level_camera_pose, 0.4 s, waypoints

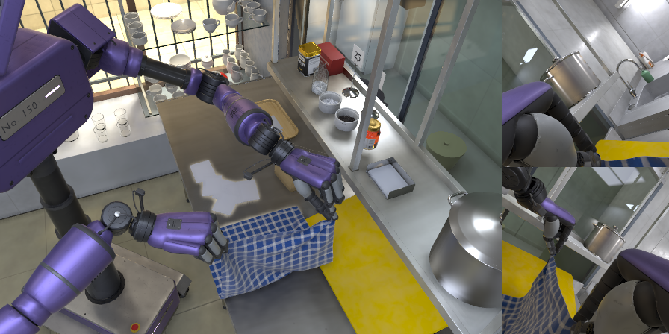R -104 1126 709, 49 87 0, 87 -49 -6, 0, tips 26 61 218, 30 83 218, 11 79 110, -18 75 98, -39 74 89. L 255 1123 842, 46 82 -33, -67 57 48, 0, tips 27 -65 219, 29 -88 219, 11 -79 109, -18 -75 97, -39 -73 89. Camera 1476, -1 73 69, 100 1 0
R474782427549587500587451494000t500500500i500500500m500500500r500500500l500500500 L564781460546582467433557548000t500500500i500500500m500500500r500500500l500500500

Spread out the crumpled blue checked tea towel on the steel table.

R474781427t502515496i501493497r500501500l501500500 L564781461t500482495i501511496r500499499l501500501
